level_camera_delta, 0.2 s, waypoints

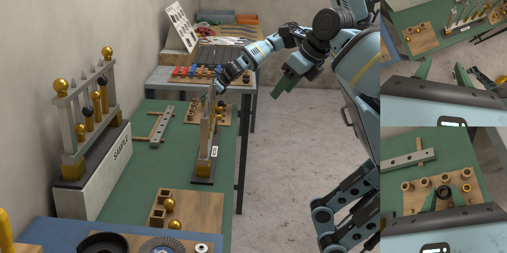R 71 653 1663, -67 74 10, 14 -1 99, 34. L 240 323 880, -37 86 34, 68 -1 73, 56. Base. Camera 718, 0 44 90, 100 0 0

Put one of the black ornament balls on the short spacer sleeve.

R518473464500500500466 L500500500500500500500 B500500500
